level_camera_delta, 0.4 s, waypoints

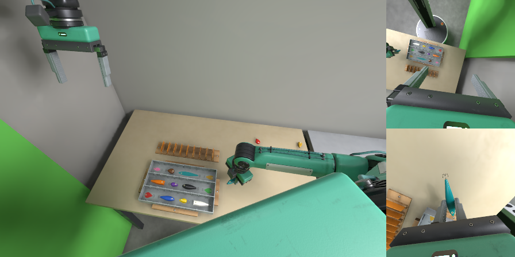R 185 747 320, 0 100 0, 49 0 -87, 20. L -282 268 385, -5 96 -28, -100 -3 9, 110. Base. Head -19 50. Camera 1648, 0 77 63, 100 0 0

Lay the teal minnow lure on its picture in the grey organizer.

R340499538500556500498 L500500500 B500500500
